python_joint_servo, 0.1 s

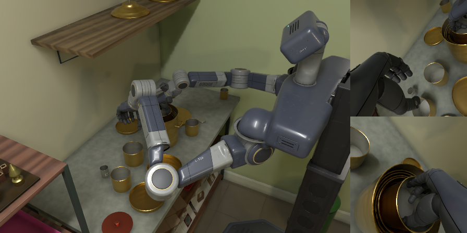R joints 6 77 -73 65 49 -73 33, 619 29 152, -2 -11 -99, 92 38 -6, 49, tips 7 11 126, 20 92 128, 4 59 125, -12 91 128, -28 61 109. L joints 58 85 -61 94 75 -84 17, 539 269 289, 0 0 -100, -97 24 0, 43, tips 15 -18 124, 21 -75 125, 4 -76 125, -12 -76 122, -28 -78 110. Torso joints 524. Base. Camera -154 879 970, 51 -63 -58, -78 -62 -1
right.servo_j([0.105, 1.352, -1.279, 1.130, 0.853, -1.280, 0.574])
right.gripper.move(0.049)
right.move_thumb(0.007, 0.011, 0.126)
right.move_index(0.020, 0.092, 0.128)
right.move_middle(0.004, 0.059, 0.125)
right.move_ring(-0.012, 0.091, 0.128)
right.move_little(-0.028, 0.061, 0.109)
left.servo_j([1.013, 1.488, -1.059, 1.642, 1.307, -1.467, 0.302])
left.gripper.move(0.043)
left.move_thumb(0.015, -0.018, 0.124)
left.move_index(0.021, -0.075, 0.125)
left.move_middle(0.004, -0.076, 0.125)
left.move_ring(-0.012, -0.076, 0.122)
left.move_little(-0.028, -0.078, 0.110)
torso.move(0.524)
base.move(0.000, 0.000, 0.000)

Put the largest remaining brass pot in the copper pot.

right.servo_j([0.105, 1.301, -1.297, 1.120, 0.815, -1.237, 0.581])
right.gripper.move(0.095)
right.move_thumb(0.011, -0.029, 0.114)
right.move_index(0.023, 0.104, 0.125)
right.move_ring(-0.017, 0.112, 0.122)
left.move_thumb(0.015, -0.017, 0.124)
left.move_ring(-0.012, -0.077, 0.122)
left.move_little(-0.028, -0.079, 0.110)
